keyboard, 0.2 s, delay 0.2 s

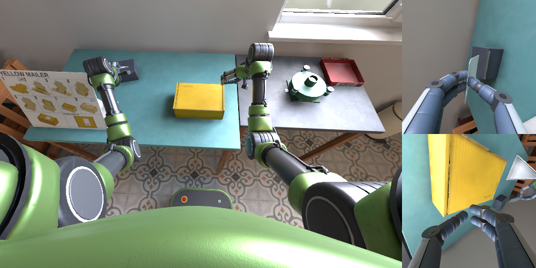R 120 613 582, -69 70 18, -73 -64 -24, 3, tips 0 -11 146, 12 9 146, -12 9 147. L -438 603 659, -21 42 88, 10 91 -41, 0, tips 0 4 144, 12 -8 147, -12 -8 146. Base. Camera 1560, 0 90 43, 100 0 0

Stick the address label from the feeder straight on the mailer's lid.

L> d22 s7 e1
